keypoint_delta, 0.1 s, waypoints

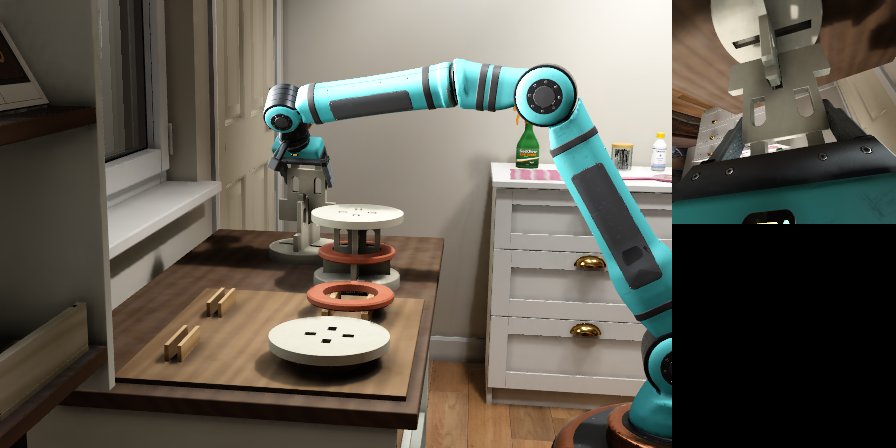R -61 336 2091, 22 79 58, -94 0 35, 96. Camera 515, 0 21 98, 100 -1 0

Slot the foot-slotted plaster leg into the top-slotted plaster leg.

R501524499490499507507501496
